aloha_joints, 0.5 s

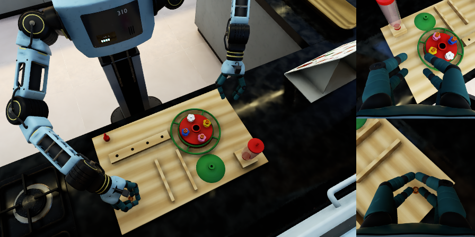R joints 56 34 -53 71 -110 63 -111, 650 -170 67, 39 39 -83, 71 -71 0, 0, tips 19 -8 128, 19 6 128, -19 14 130, -19 -13 130. L joints 15 107 -28 129 -87 31 -86, 462 308 163, 55 -31 -77, -49 -87 0, 32, tips 19 24 131, 19 -24 131, -19 -24 131, -19 24 131. Torso joints 795. Base. Camera 805 -78 880, -41 20 -89, 42 91 1
[0.254, 1.865, -0.483, 2.244, -1.527, 0.538, -1.496, 0.29, 0.019, 0.024, 0.131, 0.019, -0.024, 0.131, -0.019, -0.024, 0.131, -0.019, 0.024, 0.131, 0.977, 0.594, -0.932, 1.239, -1.924, 1.092, -1.934, 0.00, 0.019, -0.008, 0.128, 0.019, 0.006, 0.128, -0.019, 0.014, 0.130, -0.019, -0.013, 0.130, 0.795, 0.000, 0.000, 0.000]

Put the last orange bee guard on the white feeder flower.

[0.253, 1.865, -0.482, 2.244, -1.527, 0.538, -1.496, 0.29, 0.019, 0.024, 0.131, 0.019, -0.024, 0.132, -0.019, -0.024, 0.132, -0.019, 0.024, 0.131, 0.971, 0.531, -0.979, 1.553, -1.997, 1.208, -1.752, 0.00, 0.019, -0.007, 0.128, 0.019, 0.004, 0.127, -0.019, 0.003, 0.126, -0.019, -0.002, 0.126, 0.795, 0.000, 0.000, 0.000]
